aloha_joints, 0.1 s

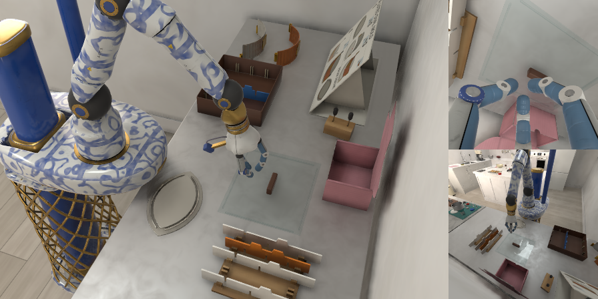R joints -4 18 2 121 -1 26 -84, 501 45 135, 26 3 -96, -1 100 3, 16, tips 0 -16 146, 13 8 147, -14 8 147. Torso joints 588. Base. Camera 730 -776 1064, -25 66 -71, 94 35 -1
[-0.063, 0.310, 0.040, 2.115, -0.011, 0.449, -1.469, 0.11, 0.000, -0.016, 0.146, 0.013, 0.008, 0.147, -0.014, 0.008, 0.147, 0.588, 0.000, 0.000, 0.000]

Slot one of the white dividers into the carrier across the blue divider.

[0.031, 0.379, 0.012, 2.006, -0.006, 0.509, -1.584, 0.11, 0.000, -0.015, 0.146, 0.013, 0.008, 0.147, -0.014, 0.008, 0.146, 0.588, 0.000, 0.000, 0.000]
